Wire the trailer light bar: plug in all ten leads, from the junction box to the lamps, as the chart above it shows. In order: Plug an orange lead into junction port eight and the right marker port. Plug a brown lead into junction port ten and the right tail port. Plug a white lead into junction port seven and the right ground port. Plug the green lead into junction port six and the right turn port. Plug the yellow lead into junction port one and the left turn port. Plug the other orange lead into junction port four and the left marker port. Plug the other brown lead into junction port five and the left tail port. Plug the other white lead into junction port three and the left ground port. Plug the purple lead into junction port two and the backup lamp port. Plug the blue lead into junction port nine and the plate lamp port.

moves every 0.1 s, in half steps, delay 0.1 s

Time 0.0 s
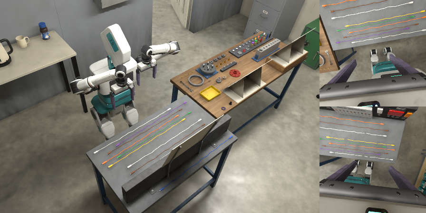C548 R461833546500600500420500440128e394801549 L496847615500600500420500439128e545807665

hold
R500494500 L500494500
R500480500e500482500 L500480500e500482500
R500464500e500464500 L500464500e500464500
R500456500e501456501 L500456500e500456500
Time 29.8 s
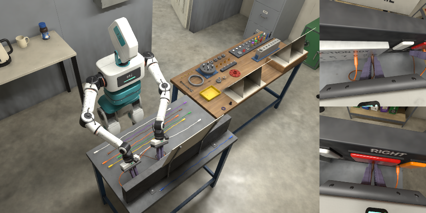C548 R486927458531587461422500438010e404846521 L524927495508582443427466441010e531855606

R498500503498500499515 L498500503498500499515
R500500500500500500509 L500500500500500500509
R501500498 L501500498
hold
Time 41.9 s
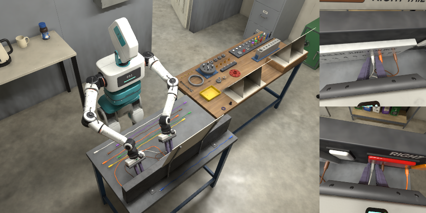C548 R494926464531587461422500438018e408844522 L542926509520585451423483439019e545850613

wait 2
R490482513500504500500 L501482518501496498500
R480462525500508500500 L502464540503492500500
R470456535500514500500 L512458566502486501500
R465464541500522500500e469468501 L525464584502478501500
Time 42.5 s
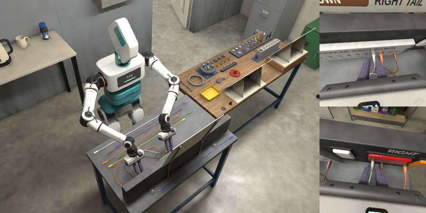C548 R491920468530586459419500441018e403840521 L543921515522585453425484435019e551844618

R462474541500528500500e476472501 L537474595504472501500
R460482540500532500500e480480502 L543484600506468499500
R460490540502534501500 L548490604506464499500e539476551
R462494539502536501500 L550494604507462501500e533476549
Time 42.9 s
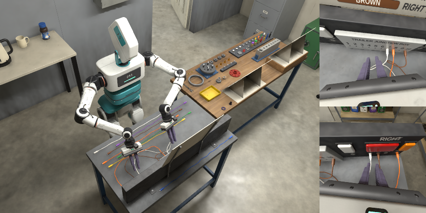C548 R482915477520586454408500460018e398835522 L551916536532586460441485420019e562838630

R463496540500538500500 L552498602507462501500
R465500538500538500500 L551502599506462499500
R466502537502536501500 L550502598506462499500
R466504537502536501500 L550506598507462501500
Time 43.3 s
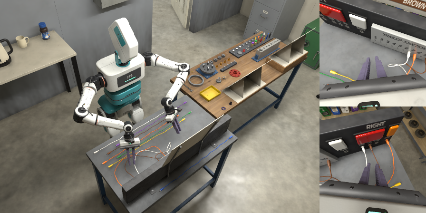C548 R474914485506586450401500488018e398835522 L562915559542587474466488407019e568835642

R466506537502538501500 L549506595507462501500
R467508535502538501500 L548506594506462499500
R467508535500536500500 L546508593506462499500
R469510536500536500500 L543508590506464499500
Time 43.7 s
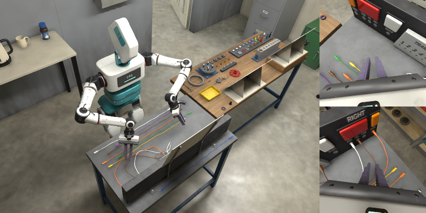C548 R466916493492587451401500516018e400835522 L572916580547588490494492401019e572836653

R467512535502538501500 L540510588506464499500
R467514535502538501500 L538512584506462499500
R470514535500536500500 L535514581506462499500
R473516534500536500500 L532516579506464499500e505502535
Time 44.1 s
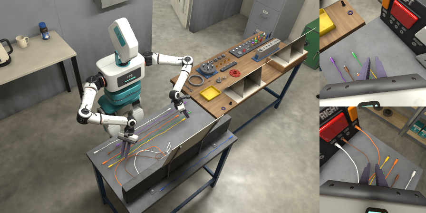C548 R459918501478587455410500544018e403838521 L581918599548588506522495403019e575837663

R472520532500536500500e516508500 L527520572506464499500
R474524530500536500500 L521520563506464499500
R477524525502532501500 L513522551506468499500
R483524522502528501500 L506524541506472499500
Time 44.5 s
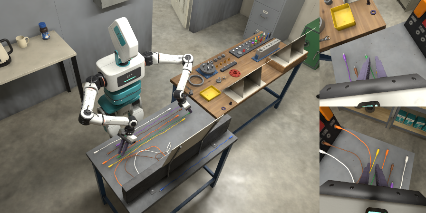C548 R453923508467587462425500566018e406840521 L586923614544587522548498412019e575838668

R488522516500522500500 L502522527503476500500
R491518511500516500500 L499518514503482500500
R495510506500510500500 L498508506
L499502502500498500500
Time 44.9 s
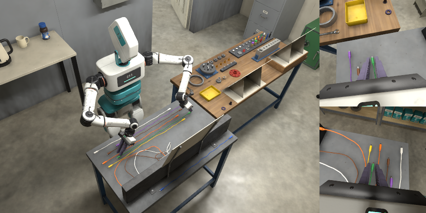C548 R450927511461587468437500577018e407843521 L587927620540586531561501421019e575840666

R500500500
hold
R501502498 L500502500
R498512499500502500500 L500514500
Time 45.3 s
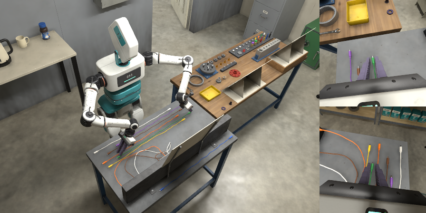C548 R450928511461587468437500578018e407843521 L587927620540586531561500421019e575840667

R498524499500504500500 L499528502499498502500
R500532500 L500532500
R500532500 L500532500
R500526500 L500528500
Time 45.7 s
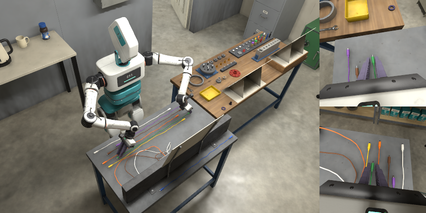C548 R450934511460586469439500579018e408846522 L587934620539587531562500422019e575843665

R500520500 L500520500
R501510498 L500510500
hold
R500500500
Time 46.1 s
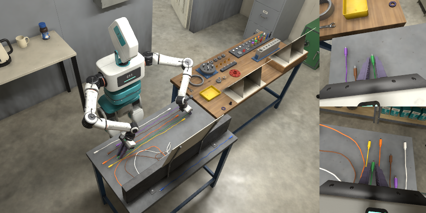C548 R450936511461587469438500579018e409848522 L587936620539587531562500422019e575845665

R500500500500500500481 L500500500500500500481
hold
hold
hold
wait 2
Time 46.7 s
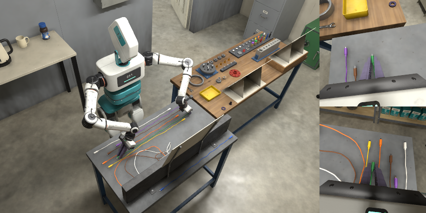C548 R450936511460587469439500579011e409848522 L587936620539587531562500422010e575845665

hold
hold
R507480495500492500500 L499480489498508499500
R513458490500484500500 L497458478498518499500
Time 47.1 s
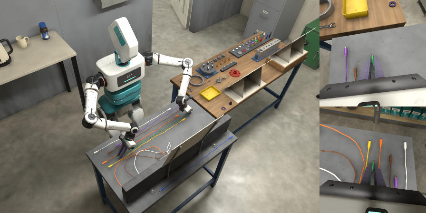C548 R451935511461586468436500577010e409847522 L587935619540587530560500420010e575844665

R516448482500476500500 L495448465497524500500
R519450477500470500500 L488450454497528500500
R518456471500468500500 L481456444497532500500
R516464470500468500500 L474464439497534500500
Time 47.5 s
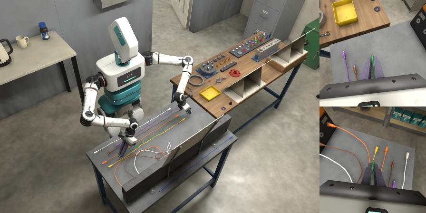C548 R455924506469587461421500562010e406840521 L584924609545587519542498409010e575839664

R515470466500466500500 L470470435497534500500
R515476466500464500500 L468476434497534500500
R513482464500466500500 L465482431496534502500
R512484466500466500500 L462486432494534501500
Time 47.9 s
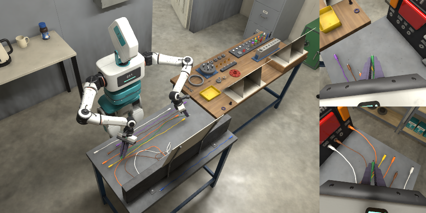C548 R458918498480587454408500539010e400837521 L577919594548588504517496401010e573837657

R510488465500466500500 L462488432494534501500
R510492465498466499500 L462490432497534500500
R510494465498466499500 L459494429497534500500
R510496465500466500500 L458496428494534501500e486492463
